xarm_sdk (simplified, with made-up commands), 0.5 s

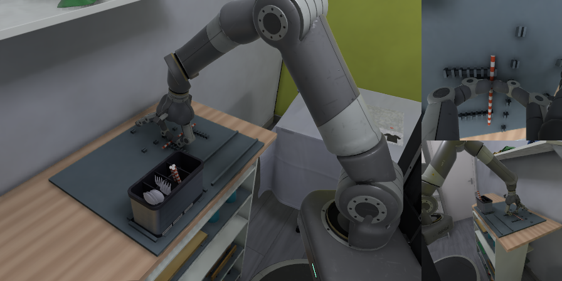R 500 -394 23, 14 -10 -99, 80 -58 17, 0, tips 0 -13 158, 30 125 157, 0 11 160, -30 122 160. Base. Camera 404 475 681, -3 -80 -60, -100 2 2
arm.set_servo_cartesian([499.9, -393.6, 22.8, 170.2, -0.1, 53.9])
arm.set_gripper_position(0)
arm.move_thumb(0.0, -12.8, 158.0)
arm.move_index(30.3, 124.6, 156.8)
arm.move_middle(0.0, 10.5, 160.3)
arm.move_ring(-30.3, 121.8, 159.7)
base.move(0.0, 0.0, 0.0)

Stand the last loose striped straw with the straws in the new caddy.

arm.set_servo_cartesian([499.7, -394.3, 54.1, 170.1, -0.1, 53.9])
arm.move_thumb(0.0, -9.0, 155.0)
arm.move_index(30.3, 116.4, 163.4)
arm.move_middle(0.0, 2.3, 156.0)
arm.move_ring(-30.3, 115.3, 165.1)
